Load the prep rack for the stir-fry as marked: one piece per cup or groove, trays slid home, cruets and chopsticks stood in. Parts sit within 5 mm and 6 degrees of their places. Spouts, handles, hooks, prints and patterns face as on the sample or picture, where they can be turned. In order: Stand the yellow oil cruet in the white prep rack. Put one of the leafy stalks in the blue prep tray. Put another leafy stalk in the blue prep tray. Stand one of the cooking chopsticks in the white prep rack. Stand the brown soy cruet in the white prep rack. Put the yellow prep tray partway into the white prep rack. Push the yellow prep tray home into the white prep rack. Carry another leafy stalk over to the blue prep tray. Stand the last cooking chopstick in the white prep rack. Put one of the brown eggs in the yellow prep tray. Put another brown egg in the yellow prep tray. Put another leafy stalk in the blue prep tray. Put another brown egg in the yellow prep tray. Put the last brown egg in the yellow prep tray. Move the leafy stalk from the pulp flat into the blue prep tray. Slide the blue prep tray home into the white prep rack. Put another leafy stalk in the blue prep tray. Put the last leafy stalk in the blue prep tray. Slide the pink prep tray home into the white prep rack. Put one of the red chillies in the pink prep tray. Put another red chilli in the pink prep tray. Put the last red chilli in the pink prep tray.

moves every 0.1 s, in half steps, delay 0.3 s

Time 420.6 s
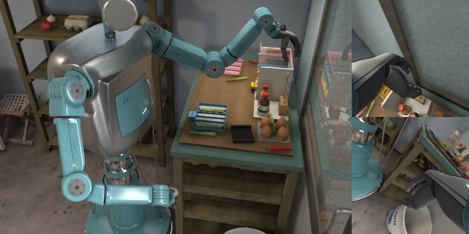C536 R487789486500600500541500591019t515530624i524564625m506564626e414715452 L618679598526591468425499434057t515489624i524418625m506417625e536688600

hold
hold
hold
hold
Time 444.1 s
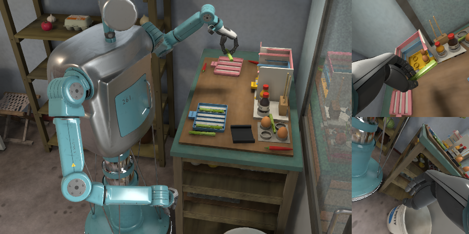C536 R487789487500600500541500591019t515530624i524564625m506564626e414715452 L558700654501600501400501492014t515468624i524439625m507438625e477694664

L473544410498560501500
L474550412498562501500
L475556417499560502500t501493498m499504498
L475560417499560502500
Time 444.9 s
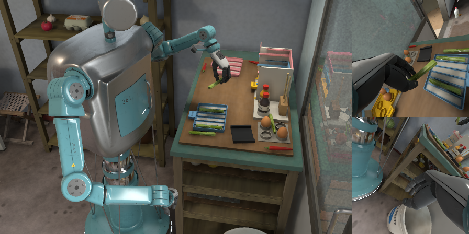C536 R487789487500600500541500591019t515530624i524564625m506564626e414715452 L545719616500600501433500574014t515468624i524439625m506439625e472700661

L478574428500562500500
L481574433500560500500
L484572444498556499500
L487568457498550499500
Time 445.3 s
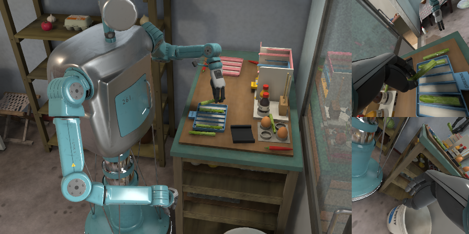C536 R487789487500600500541500591019t515530624i524564625m506564626e414715452 L540735599500600501473500596014t515468624i524439625m506439625e477701659

L490556475500534500500
L497540489500518500500
L499522498
hold
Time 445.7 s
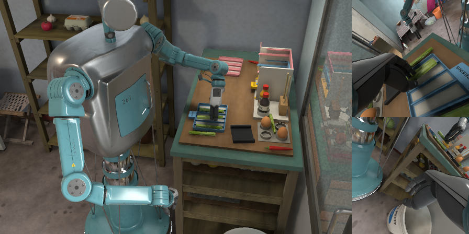C536 R487789487500600500541500591019t515530624i524564625m506564626e414715452 L537750588500600500512500599014t515468624i524439625m506439625e487703656

L500500500500500500500
hold
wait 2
L502498501
L504498501t500495499i499503499m500502499
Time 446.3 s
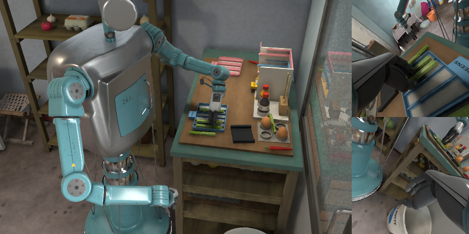C536 R487789487500600500541500591019t515530624i524564625m506564626e414715452 L537754587500600500517500599014t515468624i524439625m506439625e489704654

Lt500498500i500501500m500501500
Lt500501500i500499500m500499500
Lt500501500i500498500
Lt500502500i500498500m500498500
Lt500502500i500497500m500497500
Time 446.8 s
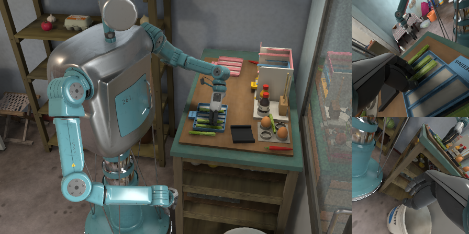C536 R487789487500600500541500591019t515530624i524564625m506564626e414715452 L537754587500600500517500599015t515469624i524439625m506438625e489704654

Lt500502500
Li500497500m500498500
Lt500501500
Lt500501500m500499500
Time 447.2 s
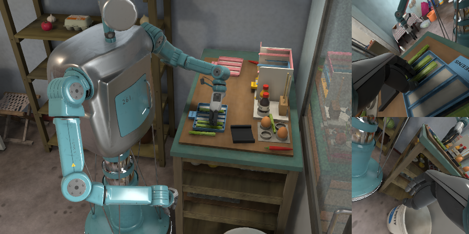C536 R487789487500600500541500591019t515530624i524564625m506564626e414715452 L537754587500600500517500599020t515471624i524436625m506436625e489704654

R499500498 L500496500
R490500483 L500478500499498498500t500501500
R479500463 L503460497498498493500t500503500i500498500m500497500
R466500441 L515456481497496487500t500508500i500492500m500492500
R458500424 L533462463497494481500t500514500i500487500m500487500
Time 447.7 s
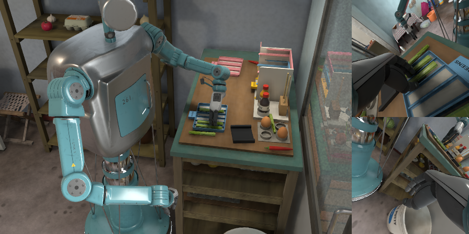C536 R486789487500600500541500591019t515530624i524564625m506564626e414715452 L537753587500600500517500599023t515472624i524433625m506434625e489704654

R454502419 L553474442496492476500t500514500i500486500m500486500
R455500421 L565482427495492474500
R465500439 L571484422495492474500
R476502458 L567484427495492474500e537530440
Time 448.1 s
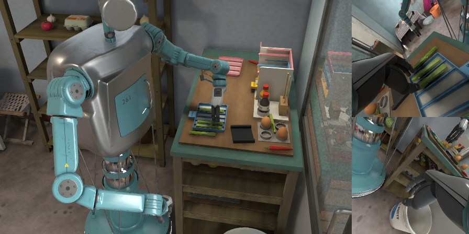C536 R480788475500600500541500591019t515530624i524564625m506564626e408712448 L541745583510600498514500599037t515479624i524427625m506427625e491703654

R489500480 L553486444498494479500
L533488461498496485500
R500500500 L515492481
L505498495
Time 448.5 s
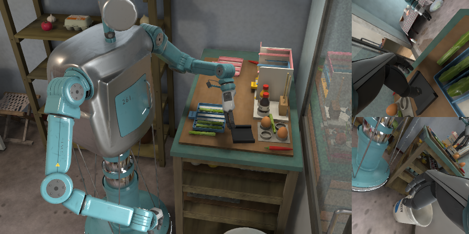C536 R472789462501600500541500591019t515530624i524564625m506564626e403708444 L557741567529596496508501600056t515489624i524417625m506417625e500708643

hold
hold
R500498500 L498498499
R500488500e497498510 L498488499e515466521
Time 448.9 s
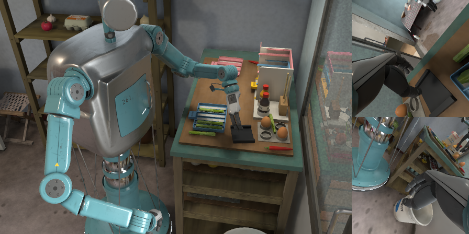C536 R472789461500600500541500591019t515530624i524564625m506564626e403708443 L561739562535594496506502600057t515489624i524417625m506417625e503710638

R501476498e494492521 L500474500e527428538
R500468500e495486526 L501466502e529412537
R499474502e498488522 L500474500e523424529
Re499498518 Le520446520
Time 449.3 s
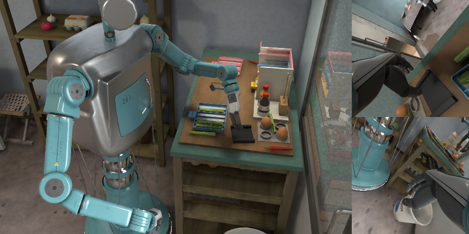C536 R472787461500600500541500591019t515530624i524564625m506564626e402708444 L561737562535594496506502600057t515489624i524417625m506417625e504707640

L500500500
hold
R500498500
hold
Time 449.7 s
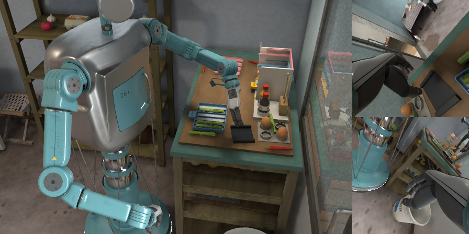C536 R472782461500600500541500591019t515530624i524564625m506564626e402706449 L561733562535594496506502600057t515489624i524417625m506417625e509691646

B500501500
B498506499
B494517497
B489529494
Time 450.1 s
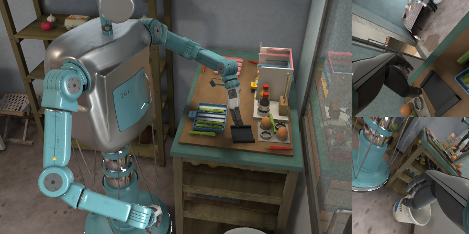C536 R472782461500600500541500591019t515530624i524564625m506564626e401706449 L561733562535594496506502600057t515489624i524417625m506417625e509691647

B485540492
B482548491
B481554490
B480556490
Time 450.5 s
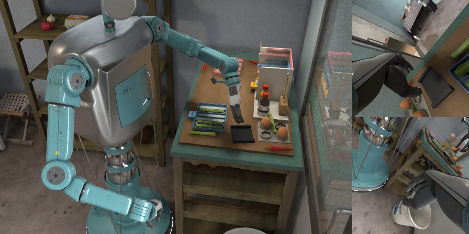C536 R472782470500600500542500591019t515530624i524564625m506564626e402706457 L563733570535594496508502600057t515489624i524417625m506417625e512691653

B480555490
B482551490
B484545491
B487536493
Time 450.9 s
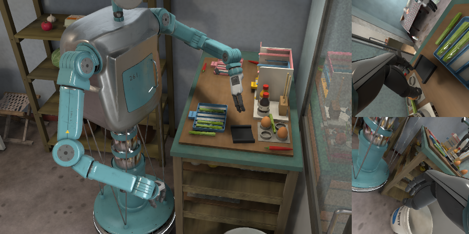C536 R474782494500600500545500589019t515530624i524564625m506564626e403706482 L568733591535594494511502599057t515489624i524417625m506417625e519691675

B491524496
B496512498
hold
hold
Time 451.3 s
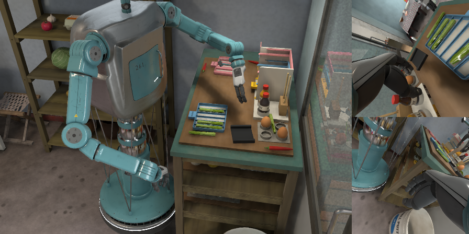C536 R476782513500600500547500588019t515530624i524564625m506564626e405706504 L572733607534594493513502599057t515489624i524417625m506417625e526691694

hold
hold
hold
hold
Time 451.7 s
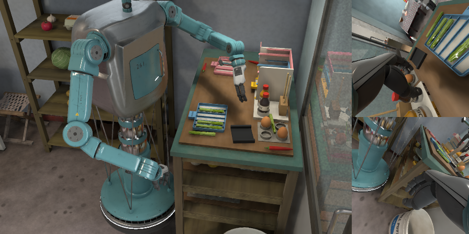C536 R476782514500600500547500588019t515530624i524564625m506564626e405706507 L573733608534594494514502599057t515489624i524417625m506417625e527691697

L503500496
L514504482499498494500
L530506463498496487500
L547506438498494481500
L560504422497492475500
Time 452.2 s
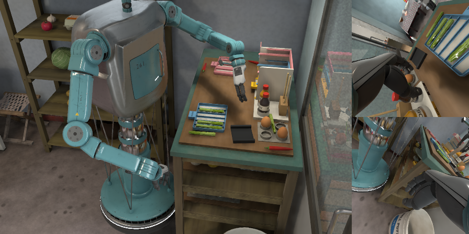C536 R476782514500600500547500588019t515530624i524564625m506564626e405706507 L573733608534594494514502599057t515489624i524417625m506417625e527691696

L562500421495492473500
L557500426495492475500
L547510438496492477500
L536524452498494477500
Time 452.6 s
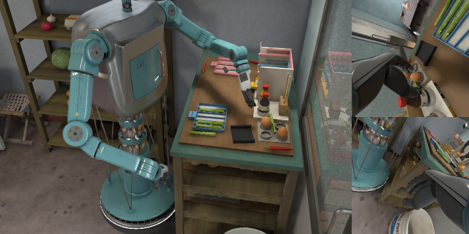C536 R476782514500600500547500588019t515530624i524564625m506564626e405706507 L583734596547588494510502600057t515489624i524417625m506417625e530698684

L520536471499496484500
L508540489498496489500
L502526500
hold
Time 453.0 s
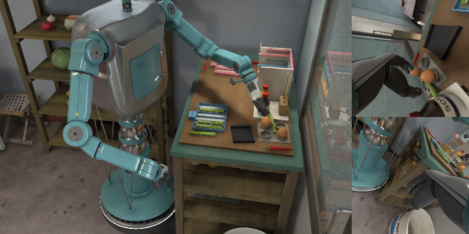C536 R476782514500600500547500588019t515530624i524564625m506564626e405706507 L594736583561579495505503600057t515489624i524417625m506417625e531703670

L500502500
hold
hold
hold
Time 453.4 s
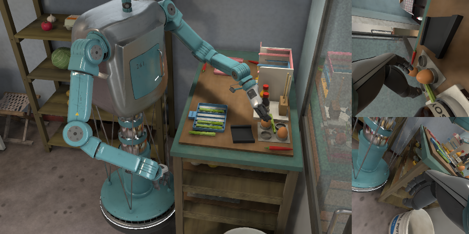C536 R476782514500600500547500588019t515530624i524564625m506564626e405706507 L595741581565576495503503600057t515489624i524417625m506417625e528706668

hold
hold
hold
L500500498
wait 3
L500512502500500498500
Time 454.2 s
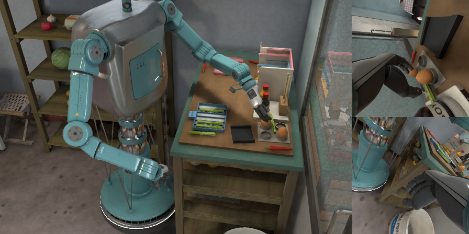C536 R476782514500600500547500588019t515530624i524564625m506564626e405706507 L595742581565576495503503600057t515489624i524417625m506417625e528706668

L498526502
L498534502
L500532500
L500528500
L500522500t500496500i500503500m500503500
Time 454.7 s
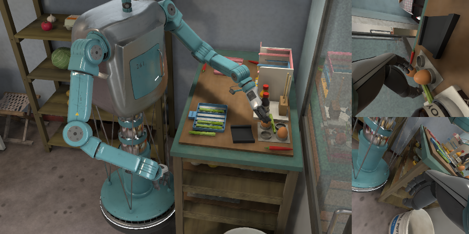C536 R476782514500600500547500588019t515530624i524564625m506564626e405706507 L595744581566575495503503600057t515489624i524417625m506417625e528706667

L500514500t500494500i500505500m500505500
Lt500494500i500505500
Lt500495500i500505500m500505500
Lt500496500i500505500m500505500
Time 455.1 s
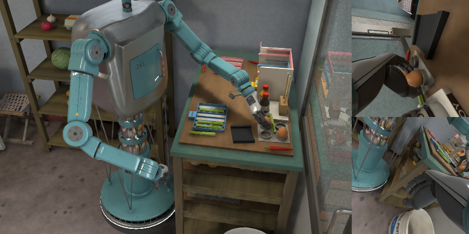C536 R476782514500600500547500588019t515530624i524564625m506564626e405706507 L595750581566575495503503600056t515488624i524418625m506418625e526707666

Lt500496500i500505500m500505500
Lt500496500i500505500m500505500
L500500500t500499500i499500500m500505500
Li500501500m501500500
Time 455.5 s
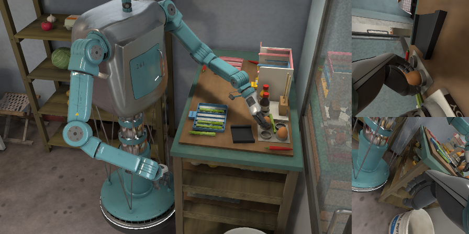C536 R476782514500600500547500588019t515530624i524564625m506564626e405706507 L595751581566575495503503600043t515482624i524424625m506424625e526708666

Lt500495499i500502499m500501499
Lt501493499i500504499
L500496500t501495499i500503499
L500480500i499503500m500502500
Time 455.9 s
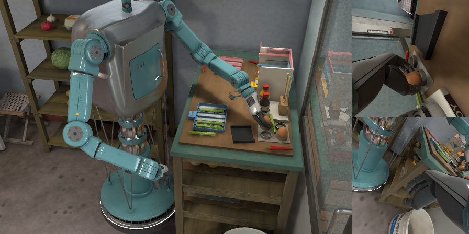C536 R476782514500600500547500588019t515530624i524564625m506564626e405706507 L595751581566575495503503600040t515481625i524426626m506428625e526708666

L502460502
L504438511500498500500t500495499
L508420522500494500500
L513404535500492500500t500494499i500504499m500503499e515480525
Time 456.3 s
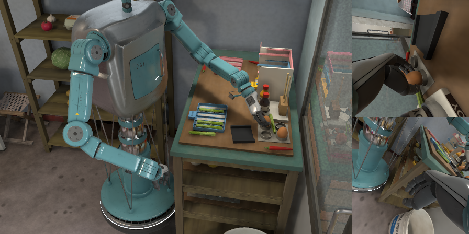C536 R476782514500600500547500588019t515530624i524564625m506564626e405706507 L595749581566575495503503600038t515480624i524426625m506427625e527707667

L515396546500490500500
L517394550500490500500
L518394552500490500500
L519398557500490500500
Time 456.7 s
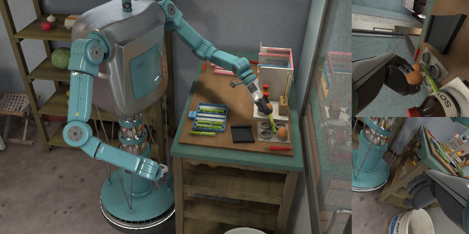C536 R476782514500600500547500588019t515530624i524564625m506564626e405706507 L597733586566575498500503600038t515480624i524426625m506427625e529704671

L523402561500490500500
L527410571500488500500
L534418578500488500500
L540440589500490500500
